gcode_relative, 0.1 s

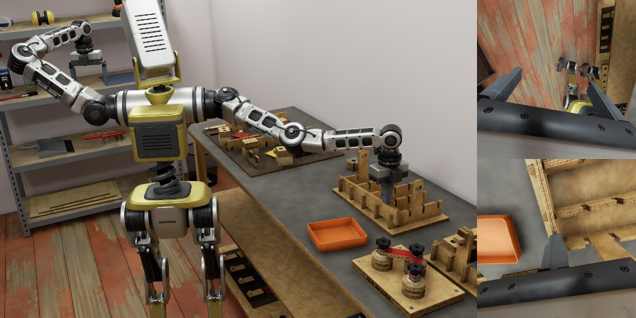R -241 -709 944, 0 0 -100, 38 -92 0, 0. L 319 317 1220, 0 0 -100, 0 -100 0, 110. Base. Camera -1603 -287 1713, 91 2 -41, 0 -100 -6

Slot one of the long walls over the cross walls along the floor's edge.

T1 G91 G1 X0.1 Y-0.1 Z-5.0
